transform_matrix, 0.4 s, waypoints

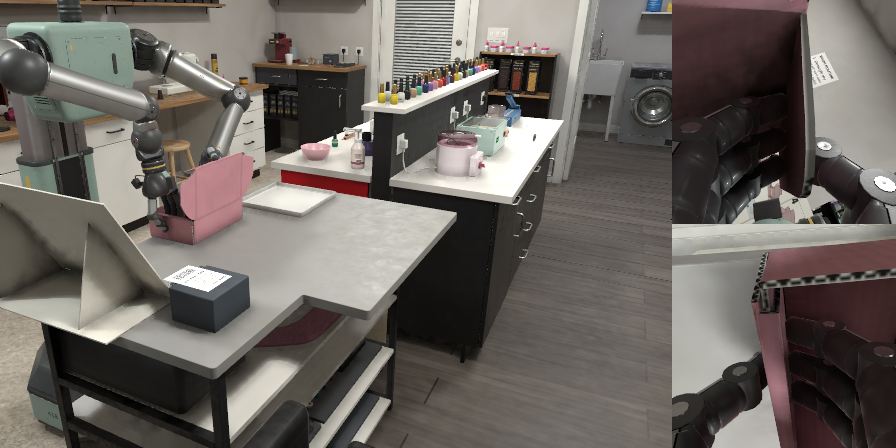R 490 -153 43, 17 0 -99, 0 100 0, 4, tips 0 -13 144, 23 8 146, 0 9 146, -23 9 146. L 557 -14 193, 65 -70 29, -41 0 91, 0, tips 0 11 145, 23 -5 146, 0 -5 146, -23 -4 146. Base. Camera 1508 -1204 588, -41 84 -36, 90 44 1
right matrix: -0.985 -0.005 0.172 0.490 -0.004 1.000 0.004 -0.153 -0.172 0.003 -0.985 0.043; gripper: 0.004; thumb: 0.000 -0.013 0.144; index: 0.023 0.008 0.146; middle: 0.000 0.009 0.146; ring: -0.023 0.009 0.146
left matrix: 0.635 -0.411 0.654 0.557 0.717 0.000 -0.697 -0.014 0.286 0.912 0.295 0.193; gripper: 0.000; thumb: 0.000 0.011 0.145; index: 0.023 -0.005 0.146; middle: 0.000 -0.005 0.146; ring: -0.023 -0.004 0.146
base: 0.000 0.000 0.000

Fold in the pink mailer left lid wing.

right matrix: -0.986 -0.005 0.166 0.489 -0.005 1.000 0.002 -0.153 -0.166 0.001 -0.986 0.036; gripper: 0.000; thumb: 0.000 0.008 0.134; index: 0.023 -0.002 0.142; middle: 0.000 -0.002 0.142; ring: -0.023 -0.001 0.142
left matrix: 0.666 -0.318 0.675 0.558 0.711 -0.004 -0.703 -0.013 0.226 0.948 0.224 0.193; thumb: 0.000 -0.010 0.133; index: 0.023 0.005 0.141; middle: 0.000 0.002 0.143; ring: -0.023 0.004 0.143
